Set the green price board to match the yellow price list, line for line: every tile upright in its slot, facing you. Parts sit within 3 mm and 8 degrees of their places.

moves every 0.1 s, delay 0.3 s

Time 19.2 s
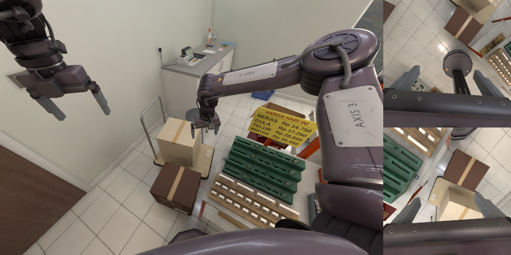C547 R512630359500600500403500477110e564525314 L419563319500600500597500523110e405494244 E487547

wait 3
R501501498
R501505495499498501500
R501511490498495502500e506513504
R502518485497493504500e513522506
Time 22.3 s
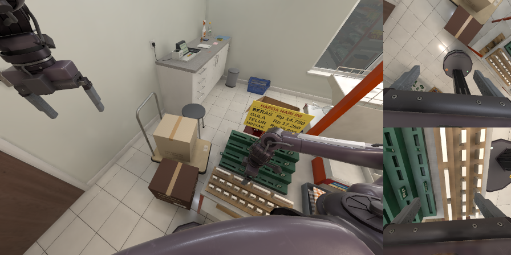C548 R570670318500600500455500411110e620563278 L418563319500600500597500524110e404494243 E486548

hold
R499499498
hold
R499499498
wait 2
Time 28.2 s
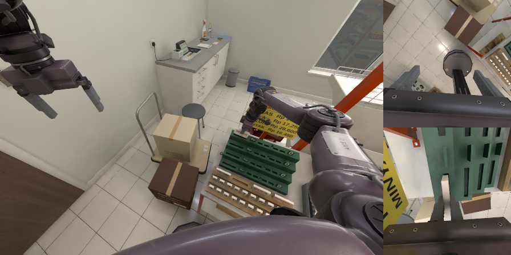C548 R579662382492600504455500411011e590569309 L418563318500600500597500524110e404494242 E486548

R501503497
R501503497500500499500
R499503498500500498500
R499504498499500497500
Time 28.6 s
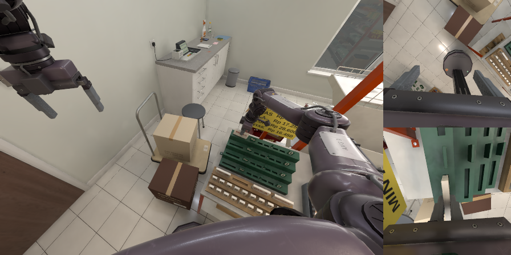C548 R579664382492600504455500411011e590570310 L418563318500600500597500524110e404494242 E486548

R498503499498500495500
R497502499497500494500
R498502499
R499503498
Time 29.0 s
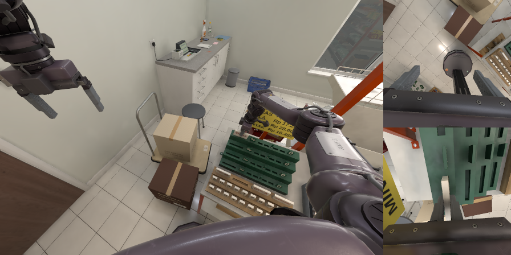C548 R579666382497600502454500411011e586571312 L418563318500600500597500524110e404494243 E486548

hold
hold
hold
hold
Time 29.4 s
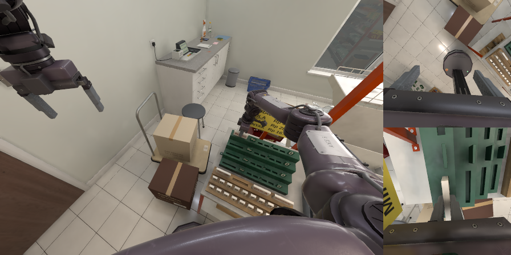C548 R579668382500600500455500411011e583572313 L418563318500600500597500524110e404494242 E486548

R499500498500500500515
hold
hold
hold
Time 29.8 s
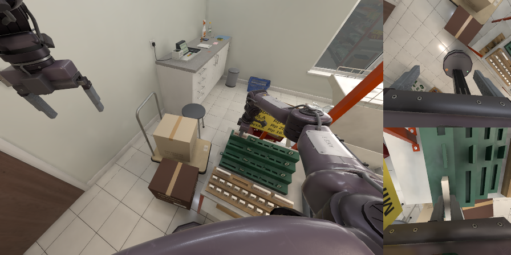C548 R579668383500600500455500411011e582572313 L418563318500600500597500524110e404494243 E486548

R499499498
hold
R499497497
R499489497
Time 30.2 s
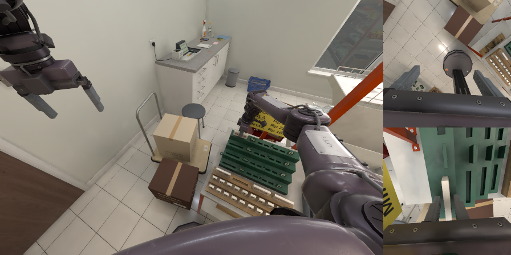C548 R579668383500600500455500411026e582572313 L418563318500600500597500524110e404494242 E486548

R499479497
R501466491
R503459482
R507469466
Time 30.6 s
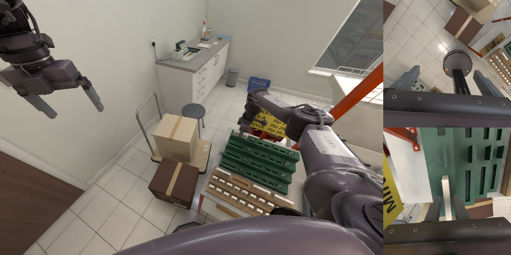C548 R579664383500600500454500411026e585570312 L418563318500600500597500524110e404494242 E486548

R510487452
R512501445
R512510445
R511514446
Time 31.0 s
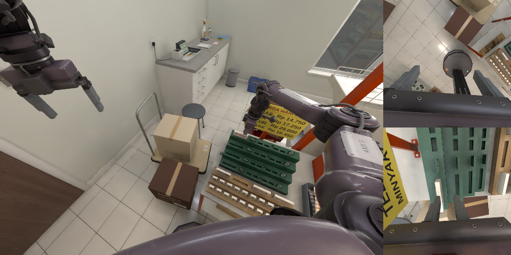C548 R583652367500600501455501411026e603564301 L418563318500600500597500524110e404494242 E486548

R510514448
R511515448
R511515446
R511514446
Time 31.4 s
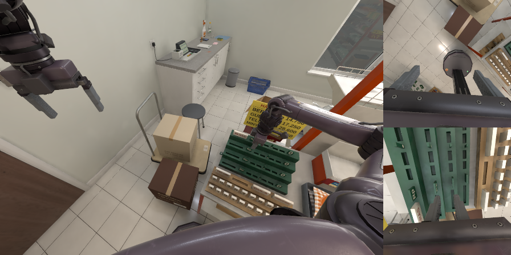C548 R587657347500600500454500411026e616562284 L418563318500600500597500524110e404494243 E486548

R512514447
R512514447
R511514447
R511514448e505484473
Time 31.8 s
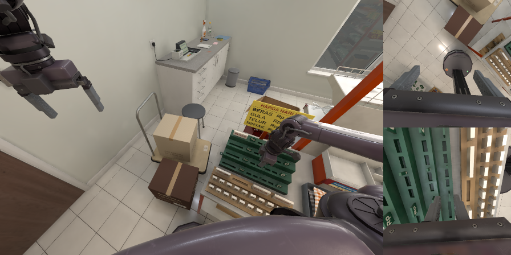C548 R593665321500600500454500411026e624556268 L418563318500600500597500524110e404494243 E486548

R511515448e503486475
R512515448e501487478
R512516447e500487482
R511519449
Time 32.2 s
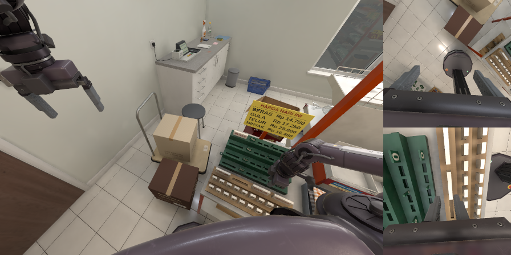C548 R598671301500600500454500411026e626548256 L418563319500600500597500524110e404494243 E486548

R510523452
R509532459
R507539468
R504540482
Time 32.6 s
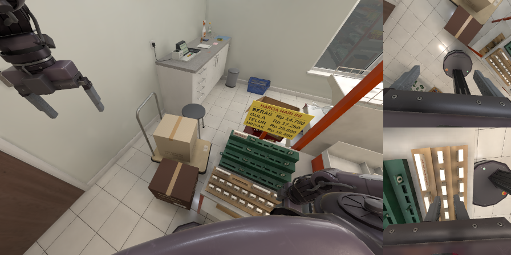C548 R603680280500600500454500411026e626544251 L418563319500600500597500524110e404494244 E486548

R501535494
R499525499
R499514498
R499506499
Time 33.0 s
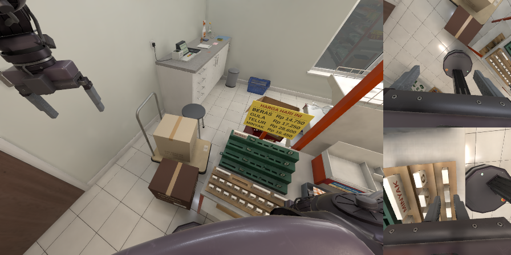C548 R605697271500600500455500411026e625554262 L418563319500600500597500524110e404494244 E486548

hold
R499499499
hold
hold
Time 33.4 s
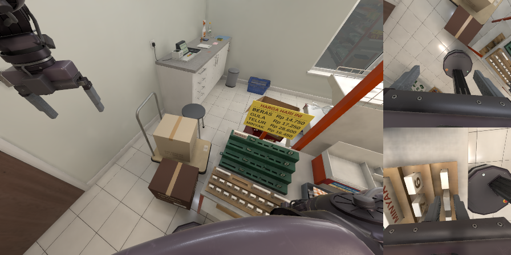C548 R605701271500600500455500411026e624558265 L417563319500600500597500524110e404494244 E486548

hold
R500499499500500500474
hold
hold
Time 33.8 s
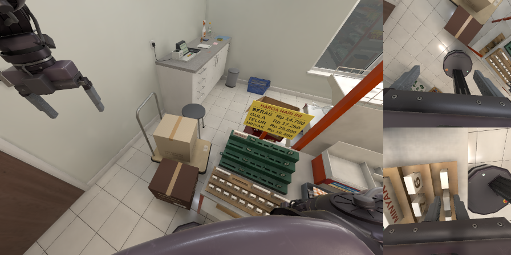C548 R605701271500600500454500411026e624558265 L418563319500600500597500524110e404494244 E486548

hold
hold
hold
hold
hold
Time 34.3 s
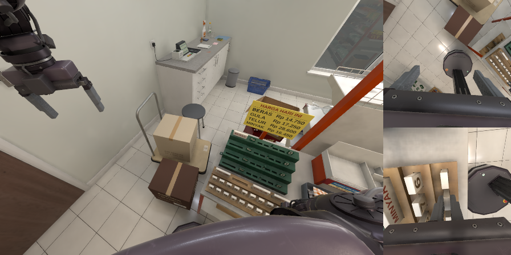C548 R605701271500600500455500411011e624558265 L418563319500600500597500524110e404494244 E486548

R499495499
R499487499
R499475501
R499461505
R500455514
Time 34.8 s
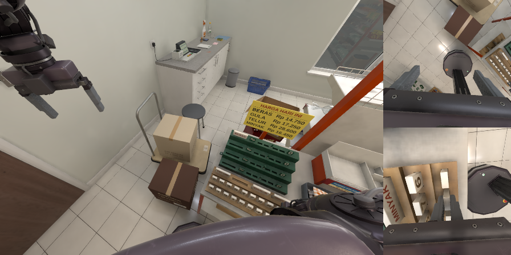C548 R605699271500600500455500411011e625556263 L418563319500600500597500524110e404494244 E486548

R500460527
R500469539
R501477547
R501483550
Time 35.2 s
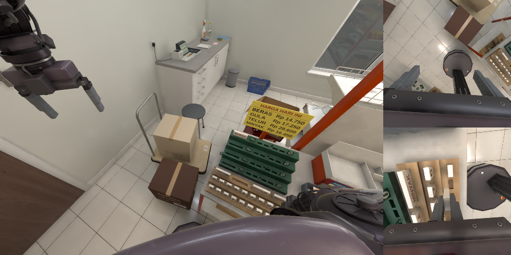C548 R605681278500600500455500411011e626544252 L417563319500600500597500524110e404494244 E486548

R500486550
R500487549
R501487549
R501487549
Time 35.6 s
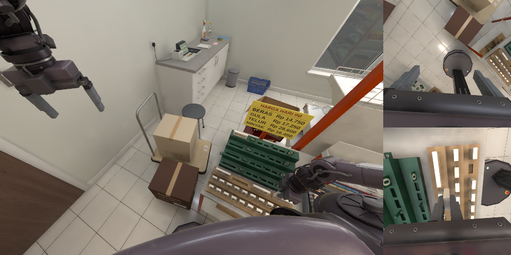C548 R606673302499600500455500411011e626546254 L418563319500600500597500524110e404494244 E486548

R500487550
R500487550
R500487550
R501487550
